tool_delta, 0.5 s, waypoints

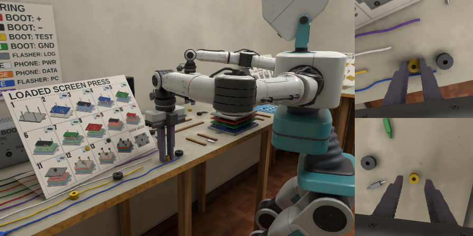R 67 336 1450, 0 100 0, -63 0 78, 42. L -40 376 814, 0 100 0, 78 0 63, 21. Base. Camera 390, 0 28 96, 100 1 0

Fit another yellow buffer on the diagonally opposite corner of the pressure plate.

R498500536500500500494 L501555445500501491495 B500500500
